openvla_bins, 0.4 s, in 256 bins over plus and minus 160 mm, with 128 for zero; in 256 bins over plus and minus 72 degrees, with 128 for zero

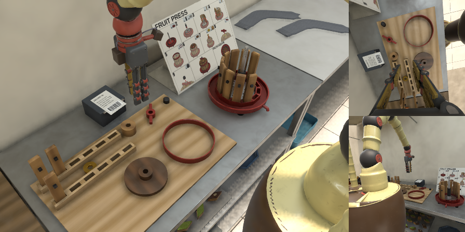R -111 -70 916, 1 69 73, 58 59 -56, 36. Base. Camera 884, 1 -69 -72

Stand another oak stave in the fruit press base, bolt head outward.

43 163 103 128 121 120 70 128 128 128
